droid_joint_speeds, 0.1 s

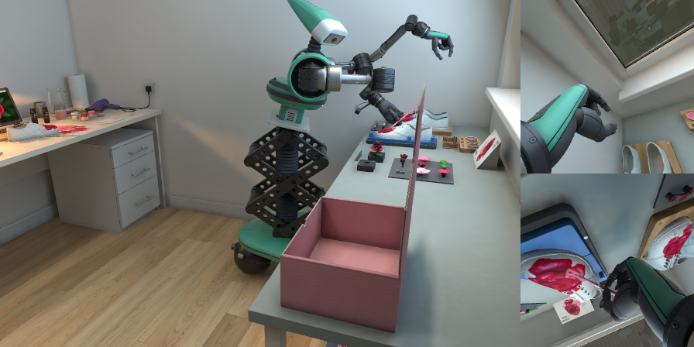R joints 102 0 -107 97 43 -109 -2, 497 -2 81, 52 -85 -14, 50 43 -75, 0, tips 17 35 106, 19 53 108, 7 44 65, -10 42 58, -22 41 53. L joints 99 25 -48 82 38 -86 37, 699 126 365, 35 0 -94, -94 1 -35, 13, tips 15 -27 124, 15 -67 125, 6 -43 74, -10 -40 66, -21 -39 60. Torso joints 165. Base. Camera 51 -1978 519, -10 94 -34, 99 10 -2

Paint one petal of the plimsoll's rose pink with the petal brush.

[-0.03, -0.01, 0.01, 0.15, 0.01, -0.13, 0.10, 1.00, 0.000, 0.000, 0.000, 0.000, 0.000, 0.000, 0.000, 0.000, 0.011, 0.001, -0.003, 0.014, 0.010, 0.002, 0.005, 0.00, 0.00, 0.00, 0.00, 0.00, 0.00, 0.00, 0.86, 0.000, 0.000, 0.000, 0.000, 0.000, 0.000, 0.000, 0.000, 0.000, 0.000, 0.000, 0.000, 0.000, 0.000, 0.000, 0.000, 0.000, 0.000, 0.00]
